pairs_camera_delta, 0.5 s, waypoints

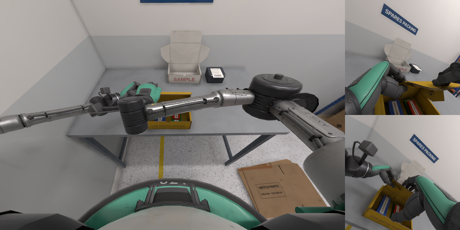R -93 -47 454, 0 28 96, 1 -96 28, 85, tips 15 -2 124, 21 98 125, 4 98 125, -12 97 121, -28 96 106. L -111 -107 566, 92 16 35, -1 92 -39, 1, tips 12 -33 125, 21 -46 123, 4 -51 123, -12 -55 121, -27 -56 110. Base. Head 0 52. Camera 1416, 0 -60 -80

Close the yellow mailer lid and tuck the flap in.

R: position x=+0 y=+11 z=+7 rotation rx=+2.0 ry=+0.1 rz=-0.1 grip=-15 thumb thumb_x=+0 thumb_y=+0 thumb_z=+0 index index_x=+0 index_y=-6 index_z=+1 middle middle_x=+0 middle_y=-5 middle_z=+0 ring ring_x=+0 ring_y=-1 ring_z=+0 little little_x=+0 little_y=+0 little_z=+0 | L: position x=+0 y=+0 z=+2 rotation rx=-1.4 ry=+0.3 rz=-0.9 grip=-1 thumb thumb_x=+11 thumb_y=-43 thumb_z=-23 index index_x=-2 index_y=+11 index_z=-6 middle middle_x=+0 middle_y=+8 middle_z=-4 ring ring_x=+1 ring_y=+8 ring_z=-4 little little_x=+1 little_y=+7 little_z=-2 | base forward=+0 left=+0 turn_left=+0.0 | head pan=-0.1 tilt=+0.0
